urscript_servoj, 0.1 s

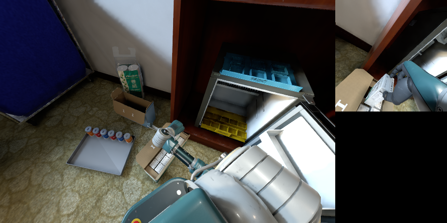R joints -8 15 -15 110 -41 -94 83, 407 -287 264, 10 -25 -96, 33 -90 27, 28, tips 16 16 124, 15 74 125, 7 45 62, -10 43 56, -22 42 51. Torso joints 224. Base. Head -32 52. Camera 115 -42 939, 52 -32 -79, -53 -85 0
servoj([-0.1317, 0.2644, -0.2651, 1.9229, -0.7082, -1.6445, 1.4507])
rq_move(180)
set_thumb([0.016, 0.016, 0.124])
set_index([0.015, 0.074, 0.125])
set_middle([0.007, 0.045, 0.062])
set_ring([-0.010, 0.043, 0.056])
set_little([-0.022, 0.042, 0.051])
set_torso([0.224])
set_base([0.000, 0.000, 0.0000])
set_head([-0.5583, 0.9066])

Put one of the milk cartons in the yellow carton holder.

servoj([-0.1516, 0.2454, -0.3025, 1.9766, -0.7557, -1.6941, 1.4419])
rq_move(220)
set_thumb([0.015, 0.037, 0.120])
set_index([0.018, 0.051, 0.119])
set_base([0.000, 0.000, -0.0002])
set_head([-0.5562, 0.9065])
